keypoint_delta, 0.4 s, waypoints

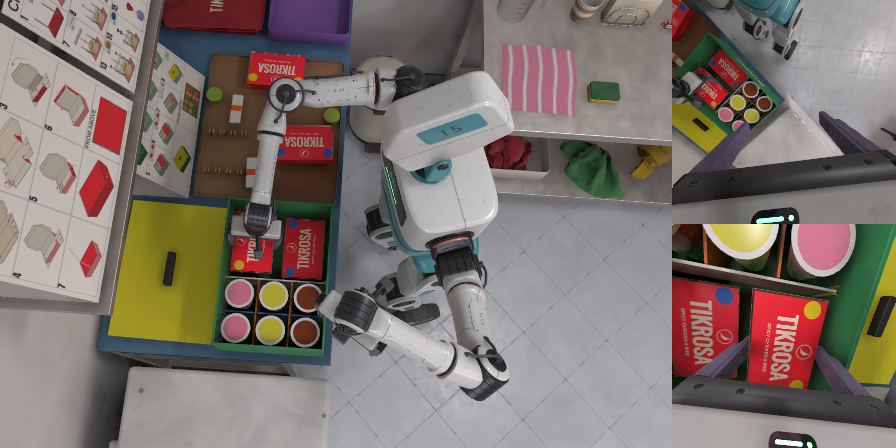R -189 1742 471, -14 99 0, -99 -14 6, 114. L 62 1342 169, 0 100 0, 79 0 -61, 128. Base. Camera 1836, 3 96 29, 100 -3 0

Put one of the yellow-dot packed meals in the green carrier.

R500534499496500502507502501 L501500500 B500500500
